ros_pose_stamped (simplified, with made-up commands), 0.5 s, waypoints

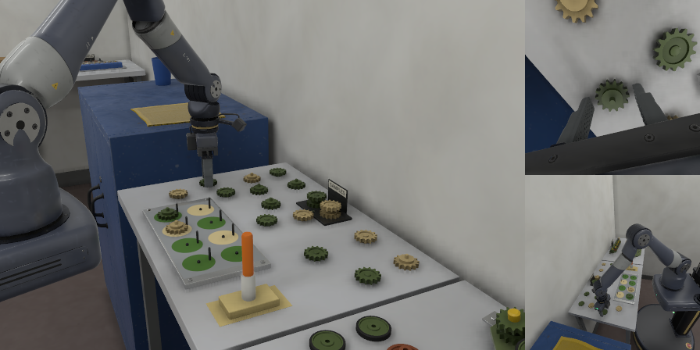R 536 154 818, -1 0 -100, -49 -87 1, 54. Base. Camera -113 -849 1275, 59 72 -36, 77 -64 -1
pose: {position: {x: 0.5357, y: 0.1536, z: 0.8180}, orientation: {x: 0.968, y: -0.252, z: -0.004, w: 0.003}}
gripper: {position: 0.0543}
base: {forward: 0.0000, left: 0.0000, turn_left: 0.000}

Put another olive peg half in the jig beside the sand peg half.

pose: {position: {x: 0.5359, y: 0.1535, z: 0.8120}, orientation: {x: 0.968, y: -0.252, z: 0.000, w: 0.002}}
gripper: {position: 0.0323}
base: {forward: 0.0000, left: -0.0001, turn_left: 0.000}
